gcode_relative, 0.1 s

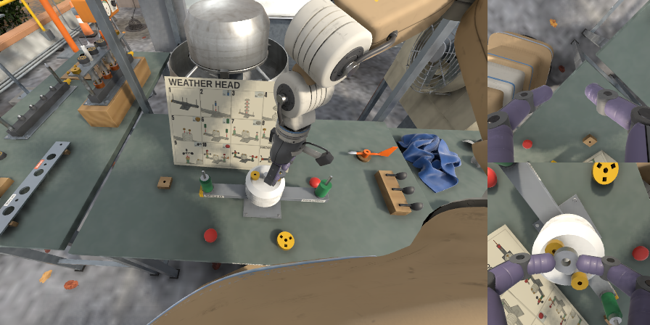R 295 -206 187, -1 0 -100, -50 87 1, 18, tips 0 -20 130, 0 14 131. L 318 412 266, 0 0 -100, 94 34 0, 33, tips 0 25 146, 0 -24 146. Base. Camera 85 -27 598, 55 -22 -81, -37 -93 0

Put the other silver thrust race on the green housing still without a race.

T1 G91 G1 X0.0 Y0.0 Z0.0 A0.0 B0.0 C0.0 S3.1
M100 (base) -3.7 -24.7 -1.0
